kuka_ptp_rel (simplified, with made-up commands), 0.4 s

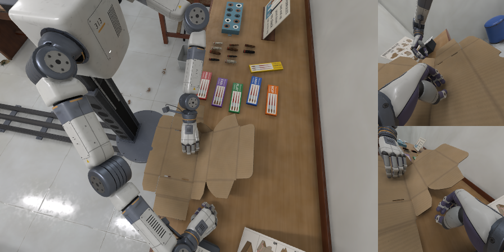R joints 38 40 -4 28 89 -87 -86, 539 -467 844, -4 38 -92, 66 70 26, 8, tips 15 35 124, 21 58 125, 4 59 126, -12 59 122, -27 61 109. L joints 72 -4 -123 76 21 -10 62, 423 -224 821, 5 -24 -97, -19 95 -24, 15, tips 15 -33 124, 21 -63 125, 4 -64 125, -12 -64 122, -28 -66 109. Torso joints 782. Base. Camera 518 -500 1676, -11 41 -90, 98 20 -3

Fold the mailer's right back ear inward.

R: PTP_REL {A1 -2.55, A2 -2.04, A3 1.18, A4 2.00, A5 1.50, A6 -1.76, A7 3.42}
R: GRIP(8.1)
L: PTP_REL {A1 0.00, A2 0.05, A3 0.06, A4 0.14, A5 -0.06, A6 -0.12, A7 -0.01}
L: GRIP(27.9)
L: SET_thumb({thumb_x 0.1, thumb_y 2.3, thumb_z -0.4})
